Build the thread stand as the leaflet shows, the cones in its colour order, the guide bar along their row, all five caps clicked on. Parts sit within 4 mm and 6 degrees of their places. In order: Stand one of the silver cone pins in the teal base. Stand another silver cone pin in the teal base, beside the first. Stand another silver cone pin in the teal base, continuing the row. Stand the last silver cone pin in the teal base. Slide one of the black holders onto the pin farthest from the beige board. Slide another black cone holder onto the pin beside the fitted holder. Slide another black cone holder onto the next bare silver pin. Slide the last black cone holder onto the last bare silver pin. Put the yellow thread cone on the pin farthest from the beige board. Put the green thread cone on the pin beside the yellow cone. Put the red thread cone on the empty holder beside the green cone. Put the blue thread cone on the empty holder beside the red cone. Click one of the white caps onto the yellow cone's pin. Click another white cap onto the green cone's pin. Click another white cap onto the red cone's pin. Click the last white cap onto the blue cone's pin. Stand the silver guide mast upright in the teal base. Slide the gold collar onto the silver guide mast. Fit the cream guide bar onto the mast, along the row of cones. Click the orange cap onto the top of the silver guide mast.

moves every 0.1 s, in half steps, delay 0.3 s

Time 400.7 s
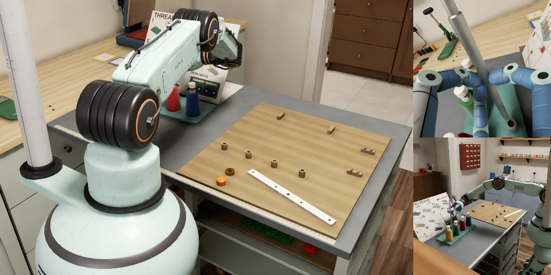C531 R464628599409518539537577551005t500492632i515509632m494501633e494575504

R506504499500500498500
R506504499
R506504499
R504502499502500500500
hold
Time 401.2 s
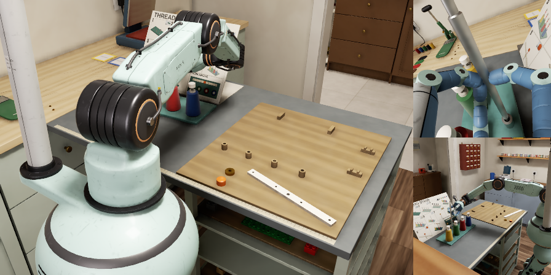C531 R466630599410519539538576552005t500492632i515509632m494501633e495576504

R500502500
R500504500
R500506500
R500506500
R500508500
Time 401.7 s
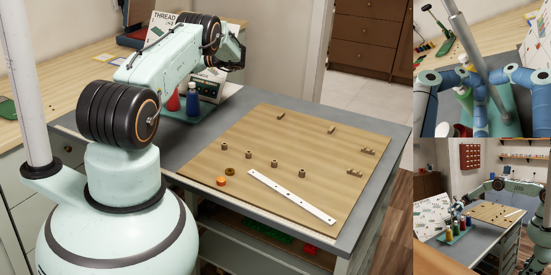C531 R467631599410518539538576553005t500492632i515509632m494501633e496577504

R500500500
hold
hold
hold
hold
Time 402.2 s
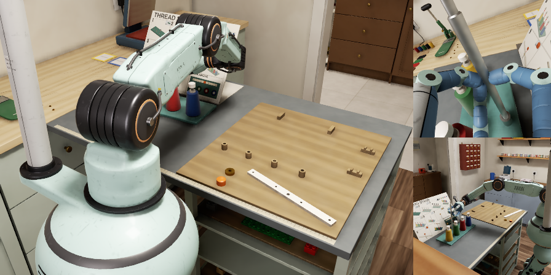C531 R467631599410518539538576553005t500492632i515509632m494500633e496578504

hold
R500492500
R498486500
R487484503
R479488503
R483492502
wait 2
